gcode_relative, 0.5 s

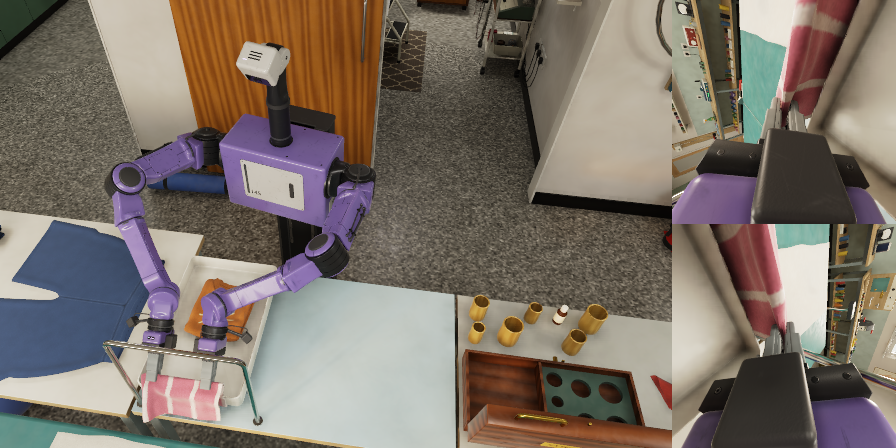R 692 -112 926, 76 16 -62, 61 12 78, 9. L 662 34 926, 77 15 -62, -61 -12 -78, 12. Base. Camera 1126 549 2215, -64 -22 -73, -34 94 1

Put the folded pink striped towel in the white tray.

T1 G91 G1 X-38.3 Y-8.4 Z-15.6 A-0.2 B-0.3 C0.1 S6.6
T2 G91 G1 X-38.6 Y-7.7 Z-15.3 A0.0 B0.0 C0.0 S8.9
